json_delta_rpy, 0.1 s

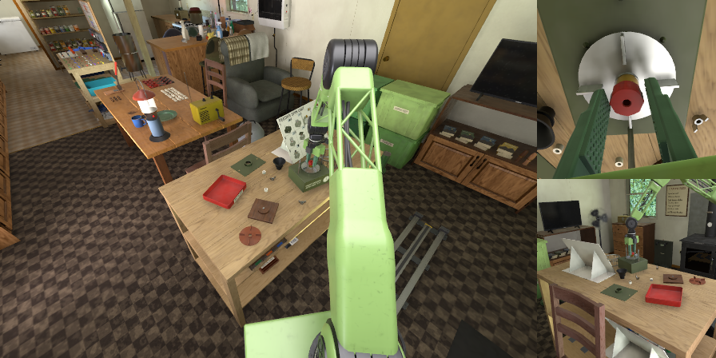R 930 -185 121, 0 0 -100, -86 -51 0, 36. Base. Head -8 43. Camera 22 183 892, 72 -10 -68, -14 -99 0

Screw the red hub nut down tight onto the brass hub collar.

{"arm": {"rotation": {"roll": 0.0, "pitch": 0.0, "yaw": 8.9}}}
